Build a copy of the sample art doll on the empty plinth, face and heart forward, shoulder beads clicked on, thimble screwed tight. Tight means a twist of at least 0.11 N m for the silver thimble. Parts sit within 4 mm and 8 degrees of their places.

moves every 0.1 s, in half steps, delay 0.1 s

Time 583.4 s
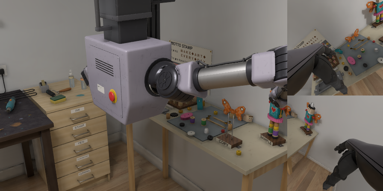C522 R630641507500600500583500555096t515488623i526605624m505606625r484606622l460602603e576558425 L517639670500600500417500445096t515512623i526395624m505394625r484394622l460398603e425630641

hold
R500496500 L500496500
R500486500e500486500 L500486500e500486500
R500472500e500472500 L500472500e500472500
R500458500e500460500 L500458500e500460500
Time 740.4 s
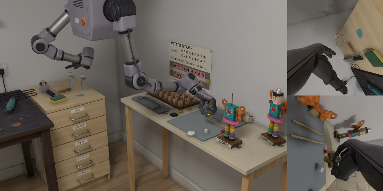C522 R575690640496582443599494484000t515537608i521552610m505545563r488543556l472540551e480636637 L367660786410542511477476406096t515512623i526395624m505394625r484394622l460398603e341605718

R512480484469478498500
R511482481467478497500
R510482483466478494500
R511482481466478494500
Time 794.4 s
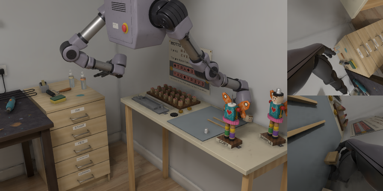C522 R622711683539585536440493580016t516525608i523567609m505544574r489540566l473537560e565620620 L421660737410542512476476406096t515512623i526395624m505394625r484394622l460398603e394605669

Ri500496500
Ri500496500
Ri500496501
Rt500502500i500496501
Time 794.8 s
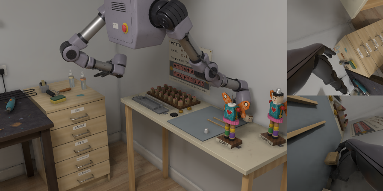C522 R622711683539585536440493580008t516530608i522562609m505544574r489540566l473537560e564621619 L421660737410542512476476406096t515512623i526395624m505394625r484394622l460398603e394605669

Rt500502501i500496501
R499498497t500499500i500500501
R501480494498500499500t500502499i500498499m500500499r500500499l500500499
R501456487496500500500t501505497i500496497m500500497r500500497l500500498
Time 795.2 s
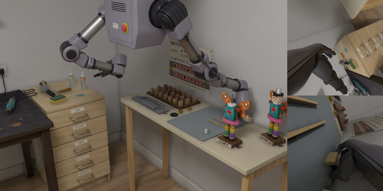C522 R622711683539585536440493580007t516530609i522560610m505544574r489540566l473537560e563621619 L421660737410542512476476406096t515512623i526395624m505394625r484394622l460398603e394605669

R498438464491500499500l500500497
R493432440485500498500i500496498m500500497r500500497
R493430426481498496500t501505499i500495498m500500497r500500497l500500497
R495430425480498498500m500500497r500500497
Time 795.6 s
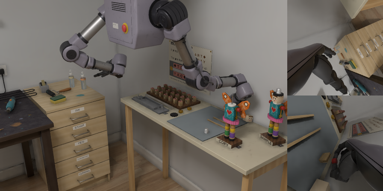C522 R621698674540587529440501580005t516531607i522559609m505544571r489540562l473537557e549631608 L421660737410542511477476406096t515512623i526395624m505394625r484394622l460398603e394605669

R496430424480498498500m500500497r500500497l500500498
R495428423479498497500t501507498i500493497m500500497r500501497l500501498
R493432426480498498500m500500497r500501497l500501498
R495434430482498499500m500500497l500501498
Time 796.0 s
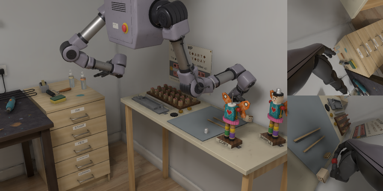C522 R620683657542589517439513578004t516532608i522559609m505544567r489540558l473538554e544634598 L421660737410542511477476406096t515512623i526395624m505394625r484394622l460398603e394605669

R497450442487498499500
R497464459m500501498r500501499l500501498
R497480477497500501500
Rt501506498m500501498r500501499l500501499
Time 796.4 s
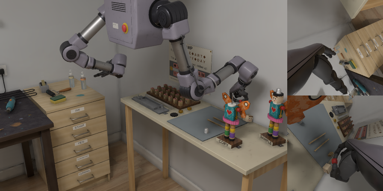C522 R619674647542590511438519576005t515532608i522559609m505544564r488541557l473539552e544634592 L421660737410542512477476406096t515512623i526395624m505394625r484394622l460398603e394605669

Rt501505498i500495498r500502499l500501499
Rt501503499i500497499m500500499r500501500l500501500
Rm500499502r500500501l500500501 B500501500
Rr500499502 B501508505
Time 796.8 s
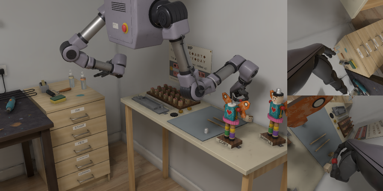C522 R619673646542590511438520576005t515532608i522559609m505545562r488543556l472540551e544634591 L421660737410542512476476406096t515512623i526395624m505394625r484394622l460398603e394605669

Rm500500503l500499502 B502520514
B504535525
B505547534
B506556541
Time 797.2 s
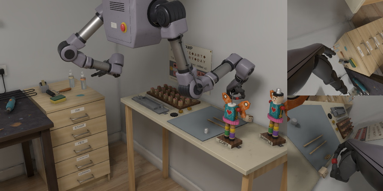C522 R613673661541590513435520573005t515531608i522559610m505545566r488542558l473539553e541634606 L411660742410542507481476405096t515512623i526395624m505394625r484394622l460398603e386605674

B506562545
B506564546
B505560543
B504553539
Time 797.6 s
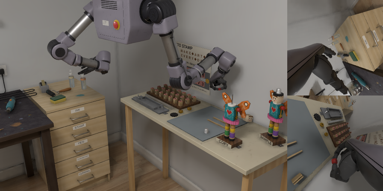C522 R596673701539590518426520564005t515531608i522559610m505545566r488542558l473539553e531634637 L385660755409542496493476403096t515512623i526395624m505394625r484394622l460398603e369605684

B504544533
B504532524
B502517513
hold
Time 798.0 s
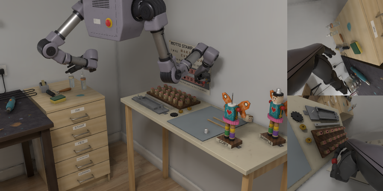C522 R581673725538590521421520557005t515531608i522559610m505545566r488542558l473539553e524634653 L367660761410542488502476403096t515512623i526395624m505394625r484394622l460398603e359605688

hold
hold
hold
hold
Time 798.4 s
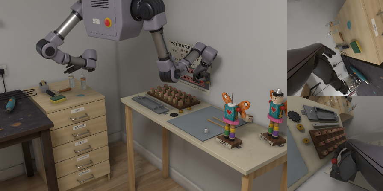C522 R582673725538590521420520557005t515531608i522559610m505545566r488542558l473539553e524634653 L367660761410542488502476403096t515512623i526395624m505394625r484394622l460398603e359605688

hold
R500496481494498499500
R497492459487496499500
R495490425476496497500
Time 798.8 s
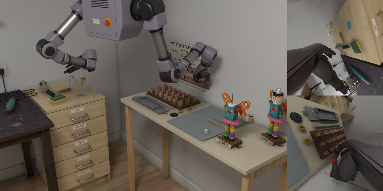C522 R581673723538590519420522556005t515531608i522559610m505545566r488542558l473539553e524634652 L366660761410542488502476403096t515512623i526395624m505394625r484394622l460398603e359605688

R494488404468496495500
R492488395466494491500i500495498r500500501
R492488395464494490500t501505499i499494497m500500499r500501500l500501499
R492490400462494489500m500500498r500501499
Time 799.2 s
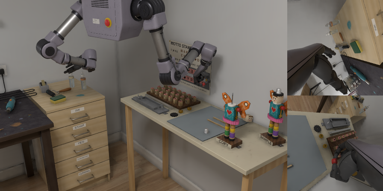C522 R580670703542591501419537546005t515531608i522559610m505545566r488542558l473539553e524634643 L366660761410542487502476403096t515512623i526395624m505394625r484394622l460398603e359605688

R493490405461494487500t501506498i499494497l500501499
R492490407464494483500t502508497i500493496m500500498r500500498l500500499
R490490406463494480500l500500499
R491492409466494480500
